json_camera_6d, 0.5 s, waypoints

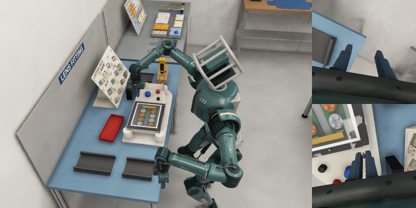R -128 -62 1848, 1 73 68, -99 -10 13, 8. L 32 377 1342, 1 73 69, 8 68 -72, 50. Base. Camera 1364, -2 -73 -68
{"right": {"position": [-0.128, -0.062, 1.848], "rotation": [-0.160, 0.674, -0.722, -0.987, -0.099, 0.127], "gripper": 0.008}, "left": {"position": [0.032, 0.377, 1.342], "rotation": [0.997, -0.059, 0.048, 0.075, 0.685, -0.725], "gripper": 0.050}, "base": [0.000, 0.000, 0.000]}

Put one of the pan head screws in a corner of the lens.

{"right": {"position": [-0.040, 0.049, 1.719], "rotation": [-0.160, 0.671, -0.724, -0.987, -0.095, 0.130], "gripper": 0.000}, "left": {"position": [0.032, 0.377, 1.342], "rotation": [0.997, -0.059, 0.048, 0.075, 0.685, -0.725], "gripper": 0.050}, "base": [0.000, 0.000, 0.000]}
